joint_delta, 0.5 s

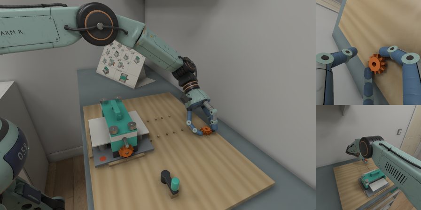R joints -3 73 46 -55 70 -61, 676 -155 882, 2 -77 -64, -1 64 -77, 49, tips 0 -33 147, 28 16 146, -28 16 146. Torso joints 313. Base. Camera 308 -504 1237, 37 79 -49, 91 -41 3

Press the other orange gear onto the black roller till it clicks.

R499503496504503495480t500513499i491496499m510495499 B500500500
